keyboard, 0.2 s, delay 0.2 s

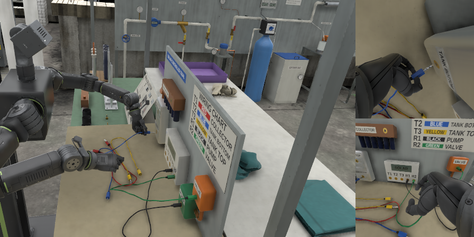R -178 689 922, 13 74 65, 98 -21 4, 15, tips 14 20 91, 14 59 91, 6 36 62, -8 34 55, -18 33 50. L -90 818 1374, 54 38 -75, 9 -91 -39, 3, tips 16 -27 91, 16 -49 91, 5 -38 53, -9 -36 47, -18 -36 43. Base. Camera 879, 4 46 89, 100 -10 0

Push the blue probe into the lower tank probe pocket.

R> x1 L> d2 x3
